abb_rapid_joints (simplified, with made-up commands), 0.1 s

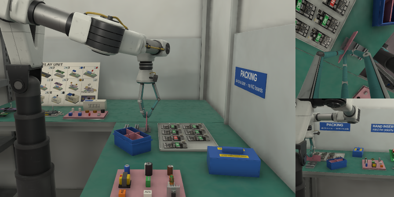R joints 72 15 -87 81 -109 88 66, 501 50 865, 0 -5 -100, -100 1 0, 0, tips 0 -8 199, 5 3 199, -4 3 199. Torso joints 429. Camera 522 -1037 1162, -1 98 -20, 100 1 0
MoveAbsJ [71.7,15.1,-86.7,80.5,-109.1,87.8,66.3], v10, fine, tool0;
g_MoveTo 0.1;
Set_thumb [0.0,-8.2,199.2];
Set_index [5.0,3.3,199.2];
Set_middle [-4.0,3.2,199.5];
Set_torso [428.8];

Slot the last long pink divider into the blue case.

MoveAbsJ [74.2,17.7,-85.5,84.8,-106.8,90.4,65.1], v200, fine, tool0;
g_MoveTo 2.2;
Set_thumb [0.0,2.1,195.2];
Set_index [-8.5,-4.3,192.8];
Set_middle [8.6,-5.3,193.4];
